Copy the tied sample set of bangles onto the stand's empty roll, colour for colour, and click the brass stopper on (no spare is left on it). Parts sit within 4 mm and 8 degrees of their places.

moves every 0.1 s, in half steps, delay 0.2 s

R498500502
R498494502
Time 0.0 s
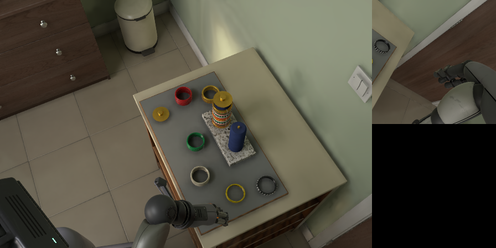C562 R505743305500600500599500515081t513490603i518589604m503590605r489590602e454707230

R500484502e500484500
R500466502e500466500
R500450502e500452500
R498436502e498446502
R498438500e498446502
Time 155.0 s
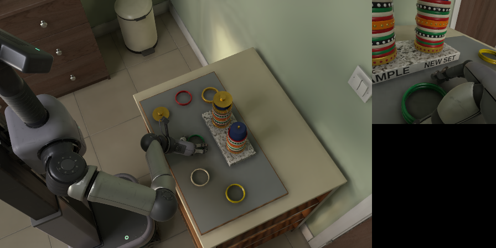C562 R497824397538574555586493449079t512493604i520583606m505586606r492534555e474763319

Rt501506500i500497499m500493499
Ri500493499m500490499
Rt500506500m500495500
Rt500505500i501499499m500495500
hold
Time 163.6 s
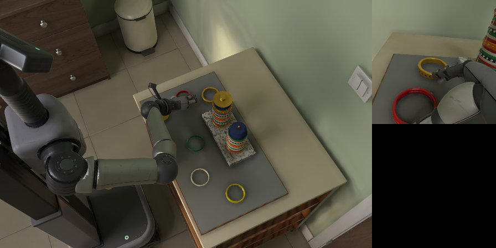C562 R485819444508574566600493496081t512493604i520586605m505587605r492534555e474764347

R499508508500498502500
R498518516
R498526522
R500526522
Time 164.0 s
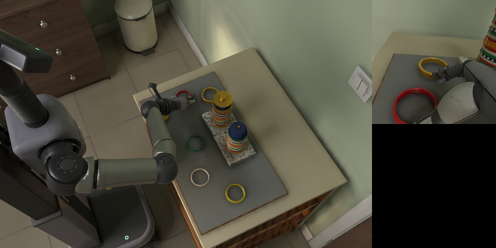C562 R486819445508574566600493496081t512493604i520586605m505587605r492534555e474765347

R500518516
R499508508
hold
hold
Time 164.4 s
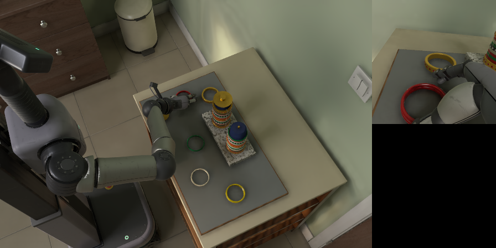C562 R485824448507574566600494497081t512493604i520586605m505587605r492534555e472767351

Rt500505500i500497500m500496500
Rt500506500i500490500m500489500
Rm500490500
Rt500505500m500495500
Rt500505500i500500499m500498500
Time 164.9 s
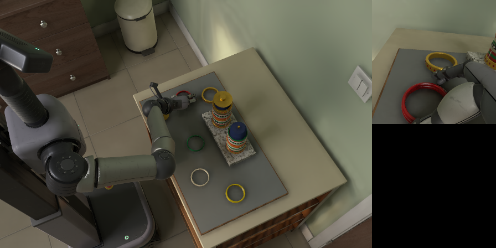C562 R485824448507574566600494497073t512497605i520582606m505583605r492534555e472767351

Rt500504501i500503500
Rt500505501i500501501m500496500r500500498
hold
R500494500t500506500i500498500m500495500r500500497
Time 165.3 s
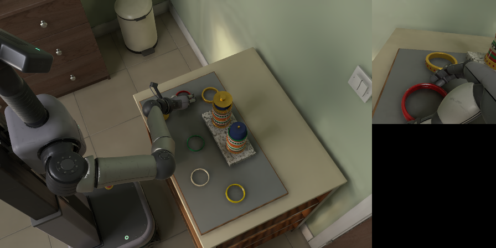C562 R485824448507574566600494497065t513500604i520577605m505578605r492534555e472767351

R501478492
R504458482r500500498
R513436459500504500500m500495500r500500498
R521420436502508500500e528460433
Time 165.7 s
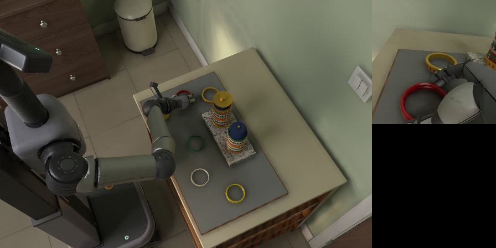C562 R486823448507574566600494497063t513501605i520576606m505578605r492534552e473766351

R528412415502516500500e525458416
R529412403500520500500r500501499e520458412
R532414397500524500500
R534418393500528500500
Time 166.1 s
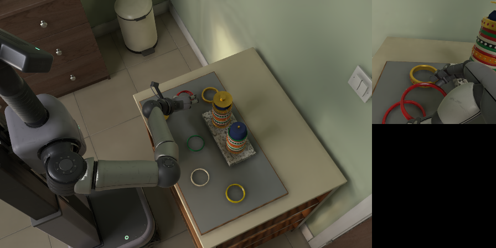C562 R489811439510574567600494493063t513501604i520576606m505577605r492534551e477760341

R540420394500530500500
R546422396498532500500
R553422403498532500500e494458425
R560424408500532500500e489462432
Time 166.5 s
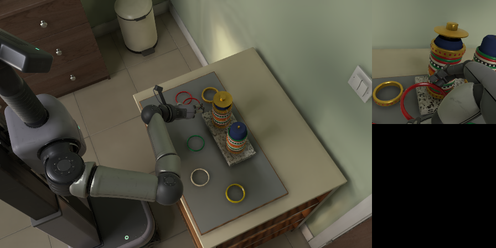C562 R495797421519574565597494478063t513501604i520576606m505577605r492535550e479752326

R569430421500530498500e489468440
R578438432500528498500e489472455
R589448445498526500500
R598458452498522500500
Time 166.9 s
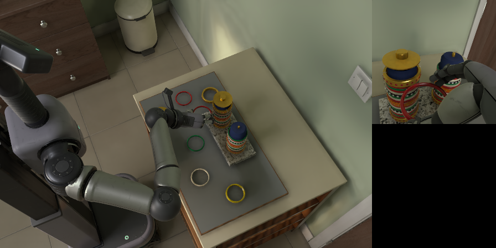C562 R506784405531574560592494460063t513501604i520576606m505577605r492535550e478745314

R601474463500520500500
R596492468500516500500
R583510477500512498500
R566520483500508498500
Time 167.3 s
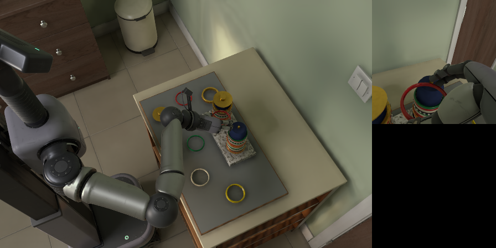C562 R522777396539574555585493448063t513501604i520576606m505577605r492535550e476741310

R541518492
Rt498504501
R504502500
hold
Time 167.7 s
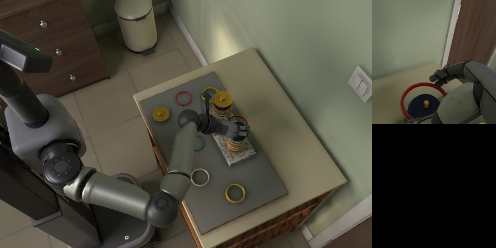C562 R535780392542574552582493443063t513501604i520576606m505577605r492535550e477742311

Rt500506500i500499500
hold
R498504500
R498514500
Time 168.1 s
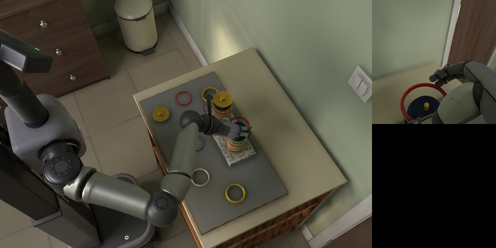C562 R535780392542574552582493443063t512501605i520576606m505577606r492535550e477742311

R498526500
R498534500e500520504
R498542500e498526502
R498548502
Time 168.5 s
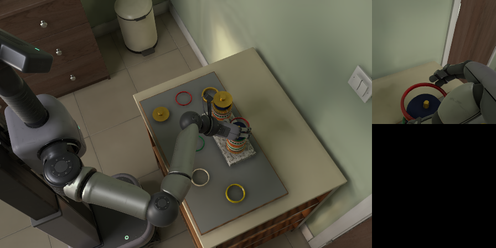C562 R535782392543574552582493443063t512501604i520575606m505577606r492535550e477743311

R498544502
R498528502
R498512500
hold
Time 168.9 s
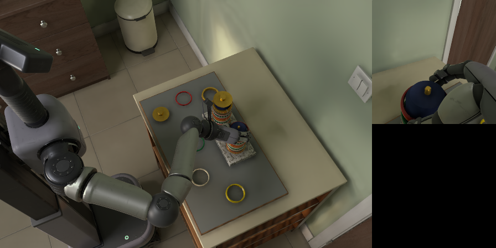C562 R535790392542574552582493443062t512501604i520575606m505577606r492535550e477747312

hold
hold
Rt501504501m500496500
Rt500501500m500499500
Rt500499500i500501500m500501500
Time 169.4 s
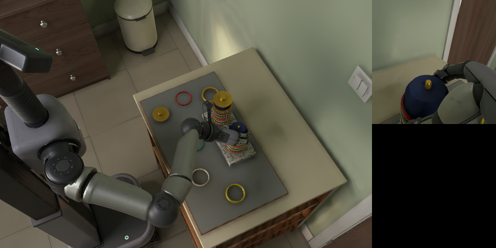C562 R535792392543574552582493443062t512501604i520575606m505577606r492535550e476747312

Rt499498500i500503500m500502500
Rt500497500i500504500m500504500
Rt500496500i500505500m500505500
Rt500493500i500508500m500507500r500499502
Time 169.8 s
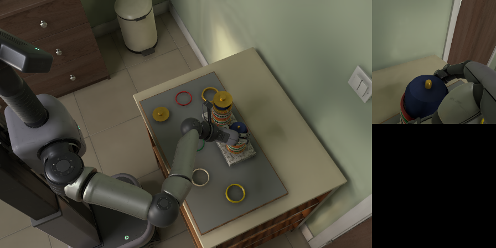C562 R535792392542574552582493443065t512500604i520576606m505579606r492535550e476747312

Rr500499504
Rr500499504
Rt501499500i500501500r500500503
R496498500r500500502
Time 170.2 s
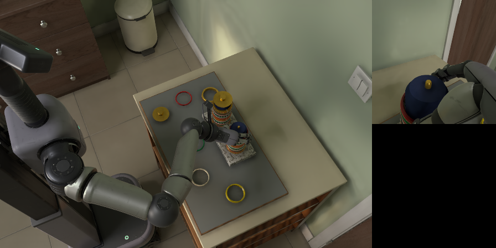C562 R535792392543574552582493443080t512493604i520585606m505585606r492534552e476747312

R487490489
R477484475
R470478464
R468478464
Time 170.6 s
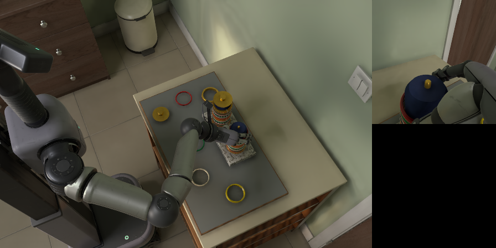C562 R535791391542574552582493443081t513492604i520586605m505586606r492534555e476747311

R477484475
hold
R494496497
hold
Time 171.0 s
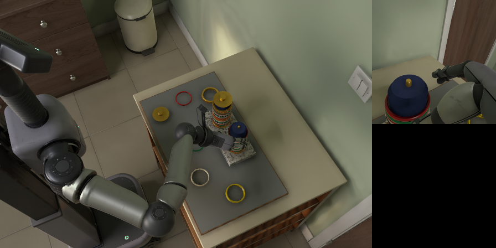C562 R530788385543574552582493443081t513492604i520586605m505586606r492534555e474745305

hold
R478500498t500498499i500502499m500502499
R456504497
R434510501500498500500m500502500
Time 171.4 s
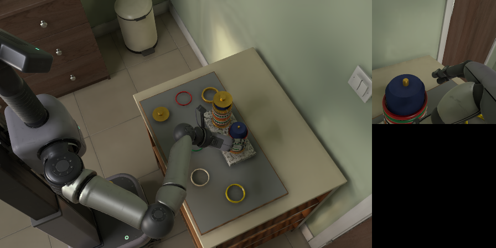C562 R530788385542574552582493443081t513492604i520586605m505586606r492534555e474745304

R421514507t500499500
R417518521500494500500
R420522533500494500500e506524519
R426524548500492500500
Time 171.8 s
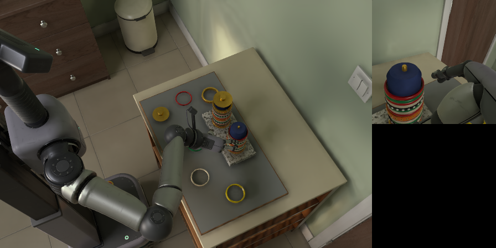C562 R521789385542574553582493444081t513490603i520585606m505589605r492534555e473745302

R433526559498490502500
R439528574498488502500
R444532586500486500500
R451534601500484500500
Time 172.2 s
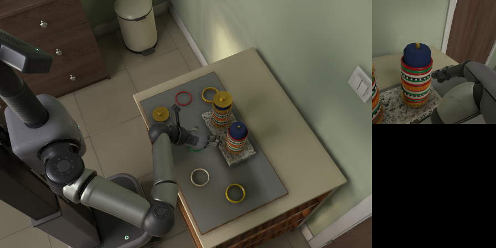C562 R508793392540574554585493447081t513490603i520585606m505589605r492534555e474749307

R456536610500484500500e513536598
R461538618500482500500e507536603
R466540621500482500500e500534605
R475538618500484500500e495528600
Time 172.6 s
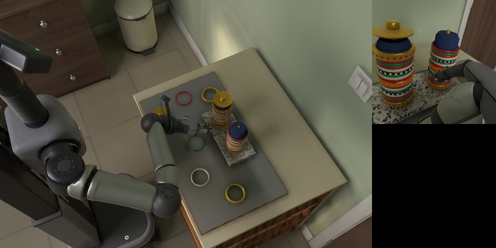C562 R500799407535574557589493455081t513490603i520585606m505589605r492534555e478754322

R482538611500484500500e490526593
R493534598500486500500e487520579
R505532583500488500500e485518567
R521530565500492500500
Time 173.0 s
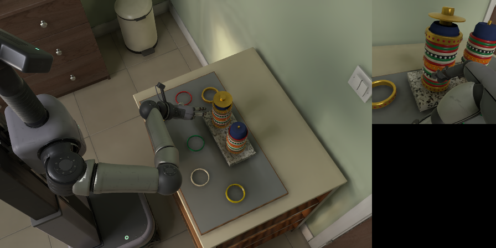C562 R495806427529574560593493463081t513490603i520585606m505589605r492534555e477759339

R536528552500492500500
R560530543
R576534537500494500500
R573536532
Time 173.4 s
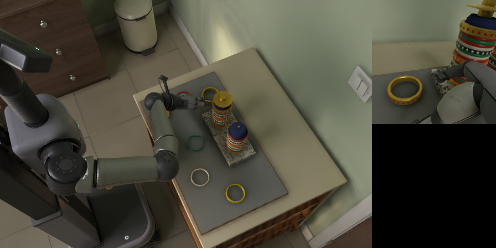C562 R498812440525575561595493469081t513490603i520585606m505589605r492534555e475762349

R557534528
R532524520
hold
hold
